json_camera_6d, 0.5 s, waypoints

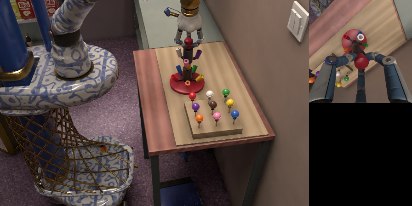R 130 -227 1262, 6 58 81, 87 -43 24, 22, tips 0 -18 145, 18 12 146, -13 11 145. Base. Camera 916, -4 -73 -69
{"arm": {"position": [0.130, -0.227, 1.262], "rotation": [-0.492, -0.691, 0.529, 0.868, -0.431, 0.245], "gripper": 0.022, "thumb": [0.000, -0.018, 0.145], "index": [0.018, 0.012, 0.146], "middle": [-0.013, 0.011, 0.145]}, "base": [0.000, 0.000, 0.000]}

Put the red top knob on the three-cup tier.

{"arm": {"position": [0.131, -0.227, 1.262], "rotation": [-0.493, -0.688, 0.532, 0.868, -0.433, 0.244], "gripper": 0.031, "thumb": [0.000, -0.023, 0.145], "index": [0.023, 0.015, 0.145], "middle": [-0.018, 0.013, 0.145]}, "base": [0.000, 0.000, 0.000]}
